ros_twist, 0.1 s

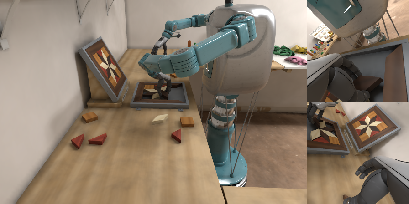R 416 -279 143, 0 0 -100, 81 59 0, 62, tips 15 8 125, 22 85 125, 4 86 125. L 384 110 45, -1 0 -100, 70 71 -1, 36, tips 15 -20 124, 21 -70 125, 4 -71 125. Base. Camera 390 1122 519, 5 -88 -47, -100 -5 0

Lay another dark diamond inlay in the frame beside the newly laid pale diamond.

right_twist: {linear: {x: 0.000, y: 0.000, z: 0.000}, angular: {x: 0.00, y: 0.00, z: 0.00}}
right_gripper: {position: 0.063}
right_thumb: {thumb_x: 0.000, thumb_y: 0.000, thumb_z: 0.000}
right_index: {index_x: 0.000, index_y: 0.000, index_z: 0.000}
right_middle: {middle_x: 0.000, middle_y: 0.000, middle_z: 0.000}
left_twist: {linear: {x: 0.001, y: 0.000, z: -0.053}, angular: {x: 0.00, y: 0.00, z: 0.00}}
left_gripper: {position: 0.021}
left_thumb: {thumb_x: 0.000, thumb_y: 0.000, thumb_z: 0.000}
left_index: {index_x: 0.000, index_y: 0.000, index_z: 0.000}
left_middle: {middle_x: 0.000, middle_y: 0.000, middle_z: 0.000}
cmd_vel: {linear: {x: 0.000, y: 0.000}, angular: {z: 0.00}}
